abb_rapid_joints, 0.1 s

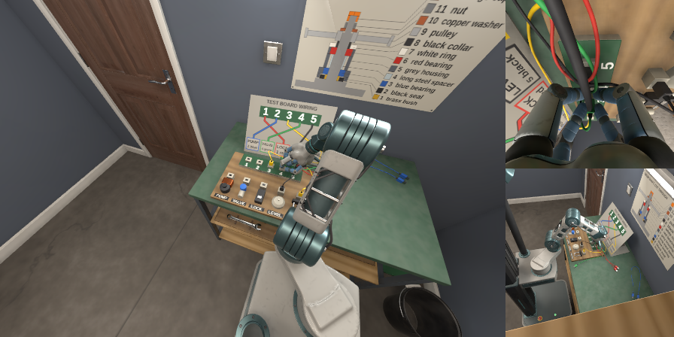R joints -44 58 27 108 -42 43 -118, 548 208 79, 1 50 -87, -70 62 35, 23, tips 0 -21 158, 21 0 157, 0 21 158, -17 0 156. Torso joints 561. Base. Head 20 52. Camera 11 188 706, 58 21 -79, 33 -94 0
MoveAbsJ [-44.0,57.5,27.0,108.3,-41.9,43.4,-118.1], vmax, fine, tool0;
g_MoveTo 22.8;
Set_thumb [0.0,-20.5,158.0];
Set_index [20.7,0.0,157.4];
Set_middle [0.0,21.2,157.8];
Set_ring [-16.8,0.0,155.7];
Set_torso [561.4];
Set_base [0.0,0.0,0.0];
Set_head [19.5,52.1];

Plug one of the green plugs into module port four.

MoveAbsJ [-44.0,57.5,27.2,108.4,-41.6,43.0,-118.4], vmax, fine, tool0;
g_MoveTo 7.8;
Set_thumb [0.0,-20.6,158.0];
Set_index [20.9,0.0,157.3];
Set_middle [0.0,5.3,150.5];
Set_ring [-2.8,0.0,148.7];
